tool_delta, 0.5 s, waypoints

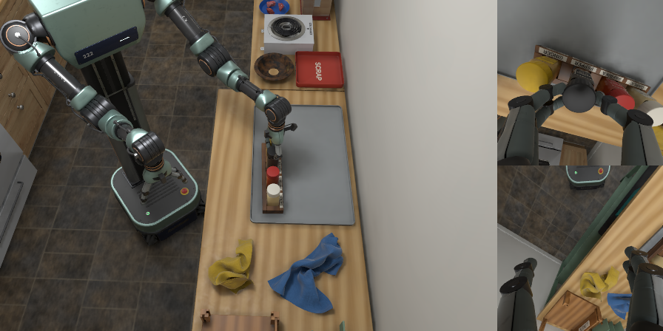R -292 1174 686, 0 100 0, 81 0 59, 126, tips 0 -75 146, 12 74 147, -12 74 147. L 82 1309 934, -2 100 -2, 29 -2 -96, 39, tips 0 28 145, 12 -28 146, -12 -28 146. Base. Camera 2309, -1 83 55, 100 1 0

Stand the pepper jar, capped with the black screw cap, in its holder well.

R500500500i500500500m500500500 L497502503502503500485t500472489i500524492m500523493 B500500500
